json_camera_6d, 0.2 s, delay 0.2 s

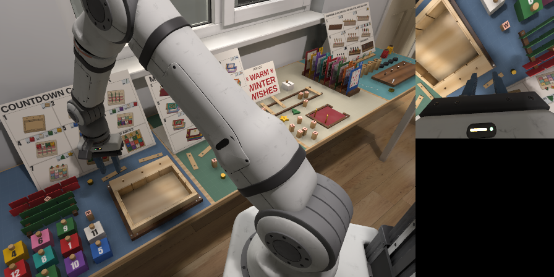R -301 94 793, 3 76 65, -100 8 -5, 35. Base. Camera 1416, -3 -76 -65
{"arm": {"position": [-0.301, 0.094, 0.793], "rotation": [0.093, 0.647, -0.757, -0.995, 0.082, -0.052], "gripper": 0.035}, "base": [0.000, 0.000, 0.000]}

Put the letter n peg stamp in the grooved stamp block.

{"arm": {"position": [-0.423, 0.135, 0.781], "rotation": [0.390, 0.593, -0.704, -0.921, 0.270, -0.282], "gripper": 0.035}, "base": [0.000, 0.000, 0.000]}
